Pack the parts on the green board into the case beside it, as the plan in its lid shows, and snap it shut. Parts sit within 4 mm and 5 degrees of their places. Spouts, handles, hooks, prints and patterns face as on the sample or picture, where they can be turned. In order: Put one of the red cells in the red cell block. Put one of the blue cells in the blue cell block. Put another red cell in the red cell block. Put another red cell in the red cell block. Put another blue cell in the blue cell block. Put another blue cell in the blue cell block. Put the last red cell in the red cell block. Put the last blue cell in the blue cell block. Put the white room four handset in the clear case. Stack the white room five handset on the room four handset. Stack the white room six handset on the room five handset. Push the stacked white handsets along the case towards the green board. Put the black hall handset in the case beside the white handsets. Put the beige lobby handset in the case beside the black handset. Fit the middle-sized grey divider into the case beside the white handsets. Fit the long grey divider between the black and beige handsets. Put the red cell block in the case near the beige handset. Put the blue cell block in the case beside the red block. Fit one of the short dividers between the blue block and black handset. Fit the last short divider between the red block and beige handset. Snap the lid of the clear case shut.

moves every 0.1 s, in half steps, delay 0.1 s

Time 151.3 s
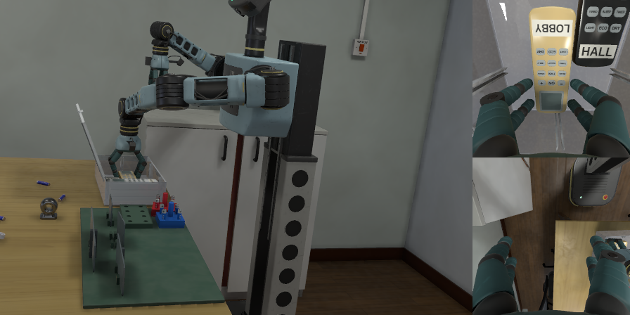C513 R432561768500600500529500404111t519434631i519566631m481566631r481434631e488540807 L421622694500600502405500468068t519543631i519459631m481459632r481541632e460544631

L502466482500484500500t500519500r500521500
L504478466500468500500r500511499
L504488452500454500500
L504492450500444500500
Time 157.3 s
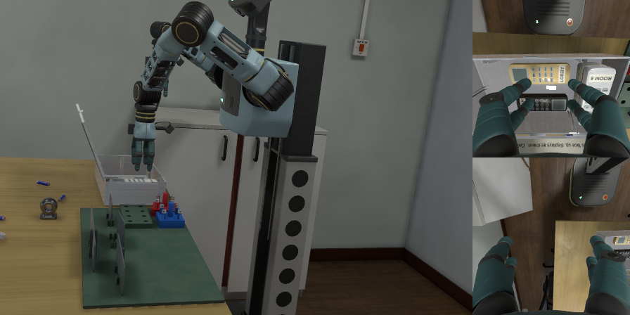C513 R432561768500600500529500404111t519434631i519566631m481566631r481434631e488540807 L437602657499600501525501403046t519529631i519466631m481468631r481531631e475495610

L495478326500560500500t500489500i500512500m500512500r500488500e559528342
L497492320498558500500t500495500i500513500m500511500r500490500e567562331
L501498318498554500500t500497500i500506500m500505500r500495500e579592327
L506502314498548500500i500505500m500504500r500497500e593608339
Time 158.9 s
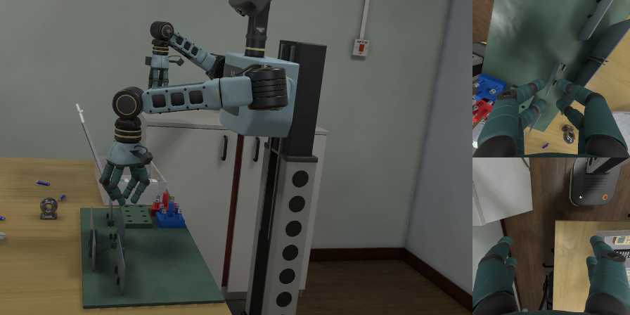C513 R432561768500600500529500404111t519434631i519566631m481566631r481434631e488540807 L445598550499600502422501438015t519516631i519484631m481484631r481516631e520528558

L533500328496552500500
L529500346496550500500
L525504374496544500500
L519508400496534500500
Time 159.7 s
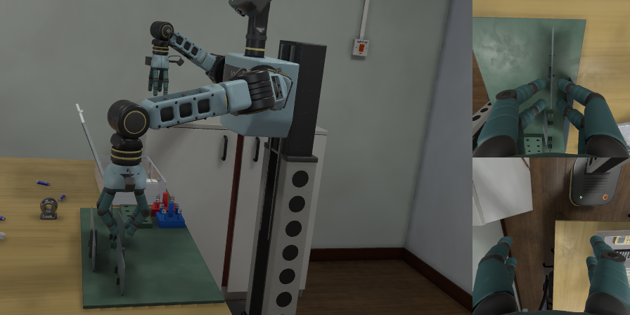C513 R432561768500600500529500404111t519434631i519566631m481566631r481434631e488540807 L452601513500600501404500473015t519516631i519484631m481484631r481516631e510532560

hold
hold
L502500500
hold
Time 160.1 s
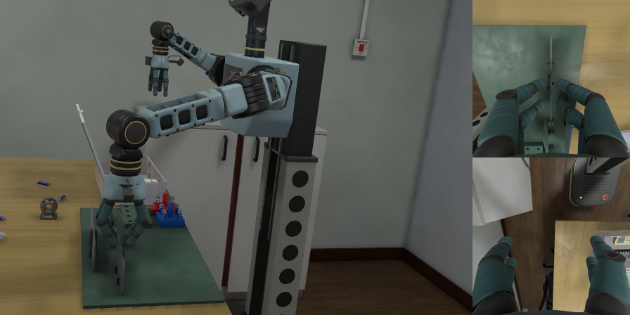C513 R432561768500600500529500404111t519434631i519566631m481566631r481434631e488540807 L452604511500600500404500474015t519516631i519484631m481484631r481516631e509533560

hold
hold
hold
L502500504
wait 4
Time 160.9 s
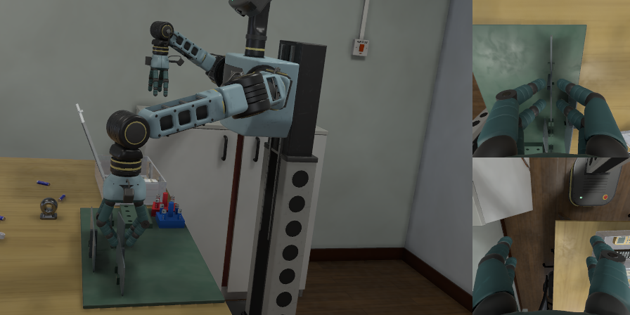C513 R432561768500600500529500404111t519434631i519566631m481566631r481434631e488540807 L452604512500600500404500474015t519516631i519484631m481484631r481516631e509533560

L500510500
L500524498500498500500
L502534498
L502536500
hold
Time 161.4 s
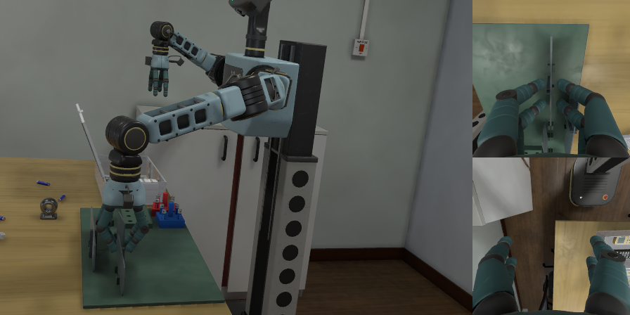C513 R432561768500600500529500404111t519434631i519566631m481566631r481434631e488540807 L452609511500600500404500473015t519516631i519484631m481484631r481516631e508535560

L502514502
hold
hold
hold
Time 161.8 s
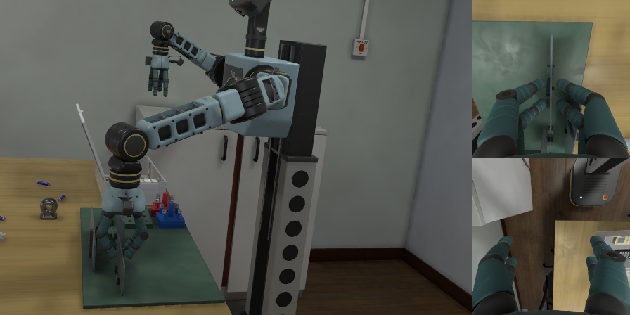C513 R432561768500600500529500404111t519434631i519566631m481566631r481434631e488540807 L452611511500600500404500473015t519516631i519484631m481484631r481516631e507536560

hold
Lt500496500i500505500m500505500r500496500
hold
Lt500495500i500505500m500505500r500496500
Lt500495500i500505500m500505500r500496500
Lt500495500i500505500m500505500r500496500
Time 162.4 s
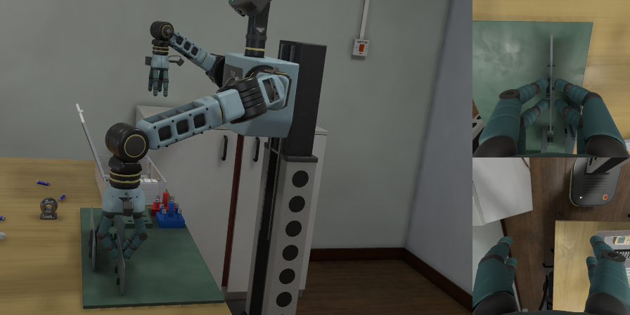C513 R432561768500600500529500404111t519434631i519566631m481566631r481434631e488540807 L452611511500600500404500473006t519511631i519489631m481489631r481512631e507536560

Lt500495500i500505500m500505500r500496500
Lt500501500i500501500m500505500r500496500
Lt500501500m500500499r500498501
Lt500493497i500511495m500510495r500491496
Lt500486493i500520489m500519489r500482490
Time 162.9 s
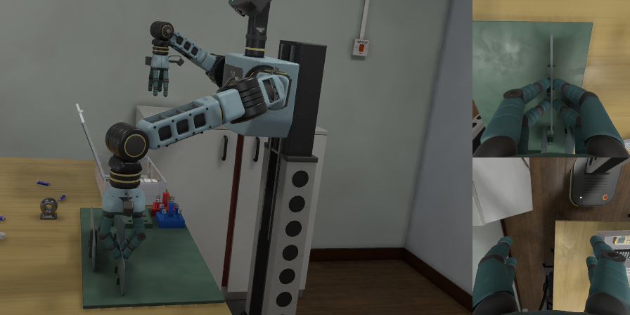C513 R432561768500600500529500404111t519434631i519566631m481566631r481434631e488540807 L452611511500600500404500473000t519508631i519492631m481493631r481508632e507536560

Lt500482491i500526485m500525485r500476485
hold
L502484502t500484492
L502462502
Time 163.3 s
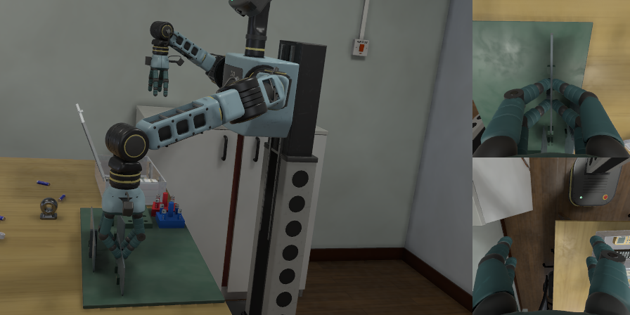C513 R432561768500600500529500404111t519434631i519566631m481566631r481434631e488540807 L452610511500600500404500473000t519507630i519494631m481494630r481507630e508536560

L502432508
L502400522
L504388544500498500500
L507394570500494500500
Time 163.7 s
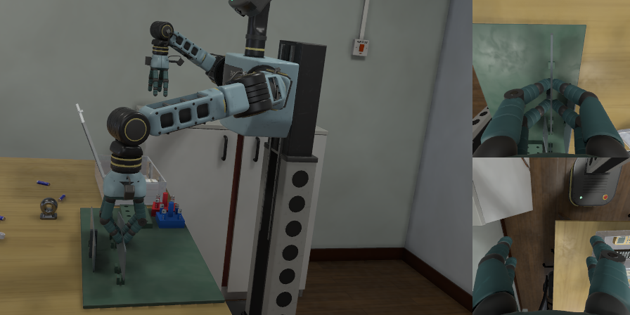C513 R432561768500600500529500404111t519434631i519566631m481566631r481434631e488540807 L452598514500600500404500473000t519507630i519494631m481494630r481507630e513530559

L511416598500478500500e578470491
L513438622500456500500
L515460646502440500500
L515478662502434500500
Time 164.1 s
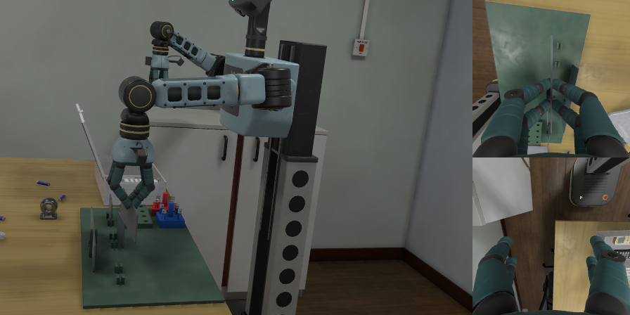C513 R432561768500600500529500404111t519434631i519566631m481566631r481434631e488540807 L453587530499600499410499457000t519507630i519494631m481494630r481507630e525527558

L517490672502436498500
L517496676502438498500
L519498678502440500500
L519498680504440500500
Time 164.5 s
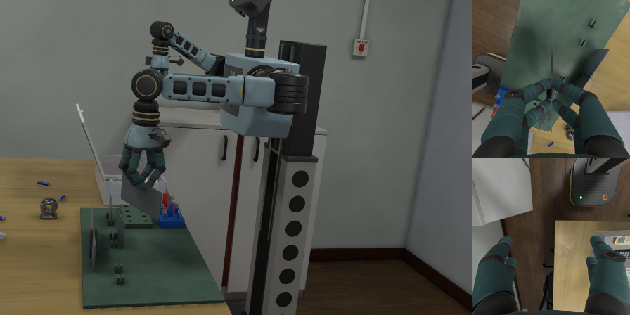C513 R432561768500600500529500404111t519434631i519566631m481566631r481434631e488540807 L455586555500600498429499430000t519507630i519494631m481494630r481507630e532529557

L517498680504438500500e488488502
L511498680504438500500
L501500680504436498500
L491502678504438498500
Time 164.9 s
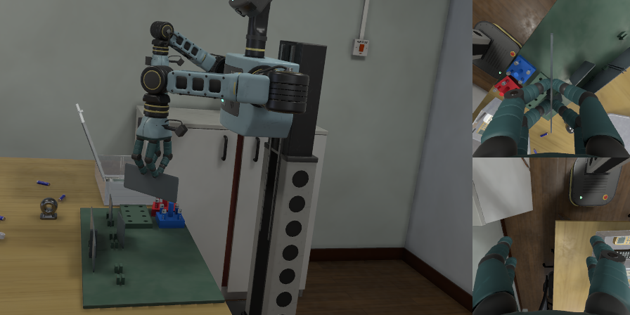C513 R432561768500600500529500404111t519434631i519566631m481566631r481434631e488540807 L456586582499600499454498411000t519507630i519494631m481494630r481507630e529527558

L477502676504438498500
L465502676504440500500e368438535
L453502672504442500500e354436553
L443500670502442500500i500525485r500478487
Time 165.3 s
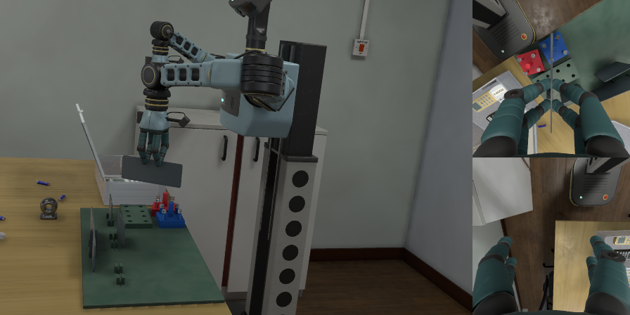C513 R432561768500600500529500404111t519434631i519566631m481566631r481434631e488540807 L451586608500600499484499401000t519507630i519494631m481494630r481507630e510518562

L435500665504442500500
L431500665504442500500
L433502653504446502500
L441502634504450502500
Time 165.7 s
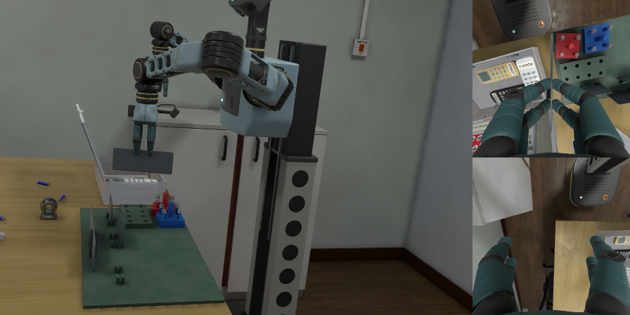C513 R432561768500600500529500404111t519434631i519566631m481566631r481434631e488540807 L441586632501600499514499401000t519507630i519494631m481494630r481507630e488512575

L455508606504460502500
L467516576502472502500
L482528548
L490540526
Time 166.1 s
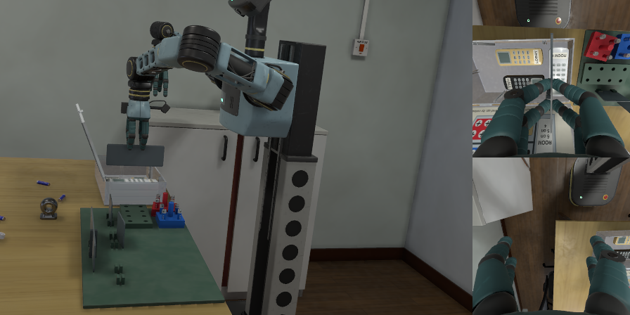C513 R432561768500600500529500404111t519434631i519566631m481566631r481434631e488540807 L434588646500600499531499405000t519507630i519494631m481494630r481507630e477512586

L496540512
L500528504502498500500
hold
hold
